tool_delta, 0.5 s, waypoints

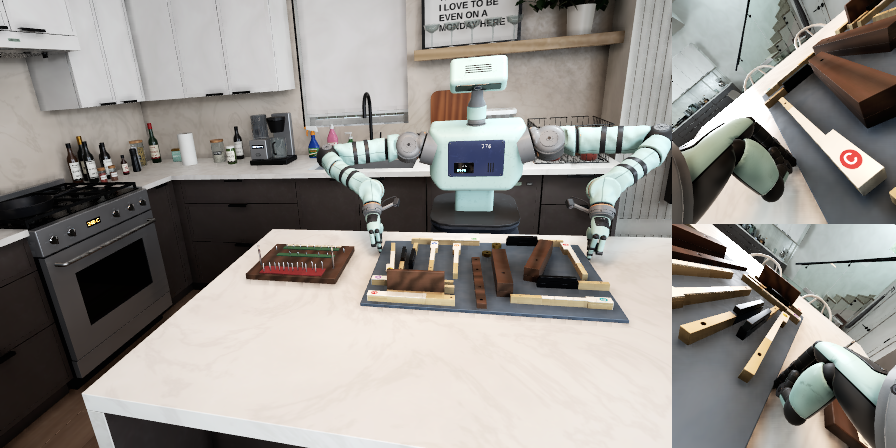R 99 527 1258, 14 98 -15, -28 -10 -95, 0, tips 17 37 67, 14 43 106, 5 37 63. L 667 528 1094, -20 98 -5, 27 11 96, 0, tips 17 -37 68, 15 -38 104, 5 -36 63. Base. Camera 1450, -3 33 95, 100 8 0

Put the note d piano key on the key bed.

R485496475501502499500t500500500i501491497m500500500 L489503475500502501500t500499500i500503499m500500500 B500500500
